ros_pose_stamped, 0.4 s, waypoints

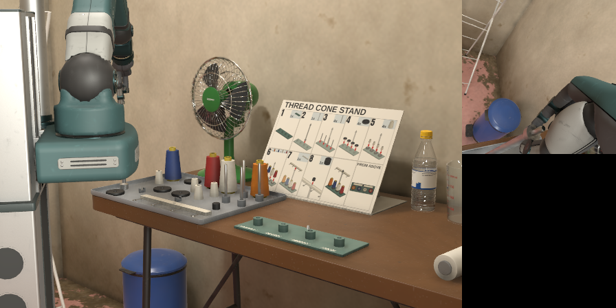R 129 651 1016, 0 0 -100, 13 99 0, 10, tips 15 29 125, 15 64 126, 6 43 74. Base. Camera 114 -1384 1233, 17 97 -19, 99 -17 0
pose: {position: {x: 0.1288, y: 0.6511, z: 1.0159}, orientation: {x: -0.066, y: -0.998, z: -0.001, w: 0.001}}
gripper: {position: 0.0096}
thumb: {thumb_x: 0.0152, thumb_y: 0.0289, thumb_z: 0.1246}
index: {index_x: 0.0150, index_y: 0.0636, index_z: 0.1261}
middle: {middle_x: 0.0064, middle_y: 0.0435, middle_z: 0.0740}
base: {forward: 0.0000, left: 0.0000, turn_left: 0.000}

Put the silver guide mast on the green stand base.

pose: {position: {x: 0.1288, y: 0.6510, z: 1.0159}, orientation: {x: -0.066, y: -0.998, z: -0.001, w: 0.000}}
gripper: {position: 0.0000}
thumb: {thumb_x: 0.0166, thumb_y: 0.0450, thumb_z: 0.1197}
index: {index_x: 0.0181, index_y: 0.0455, index_z: 0.1202}
middle: {middle_x: 0.0064, middle_y: 0.0435, middle_z: 0.0711}
base: {forward: 0.0000, left: 0.0000, turn_left: -0.001}
